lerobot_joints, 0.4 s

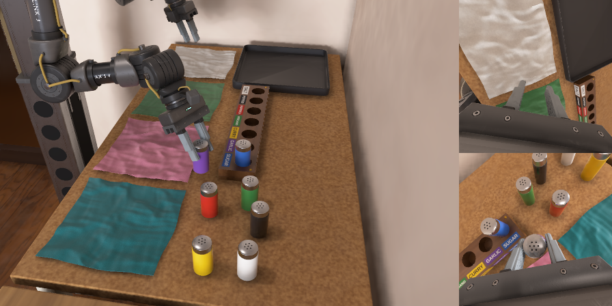R joints -6 8 3 113 51 -77 -15, 418 -441 95, 40 -31 -86, -61 -79 0, 39. L joints -4 23 -43 133 10 -98 90, 336 162 134, 34 -5 -94, 74 -61 30, 40. Torso joints 905. Base. Camera 503 -1211 677, -2 80 -61, 100 3 0
{"right_j1.pos": -6.4, "right_j2.pos": 7.8, "right_j3.pos": 3.1, "right_j4.pos": 112.8, "right_j5.pos": 51.1, "right_j6.pos": -77.2, "right_j7.pos": -15.4, "right_grip.pos": 35, "left_j1.pos": -3.8, "left_j2.pos": 23.4, "left_j3.pos": -43.0, "left_j4.pos": 132.9, "left_j5.pos": 10.3, "left_j6.pos": -98.2, "left_j7.pos": 90.1, "left_grip.pos": 36, "t1.pos": 904.8, "forward.pos": 0.0, "left.pos": 0.0, "turn_left.pos": 0.0}

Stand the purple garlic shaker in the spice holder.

{"right_j1.pos": 6.4, "right_j2.pos": 37.1, "right_j3.pos": -38.2, "right_j4.pos": 113.1, "right_j5.pos": 59.6, "right_j6.pos": -93.1, "right_j7.pos": 27.3, "right_grip.pos": 31, "left_j1.pos": -4.2, "left_j2.pos": 23.4, "left_j3.pos": -42.6, "left_j4.pos": 132.7, "left_j5.pos": 10.9, "left_j6.pos": -97.8, "left_j7.pos": 89.3, "left_grip.pos": 36, "t1.pos": 905.9, "forward.pos": 0.0, "left.pos": 0.0, "turn_left.pos": 0.0}
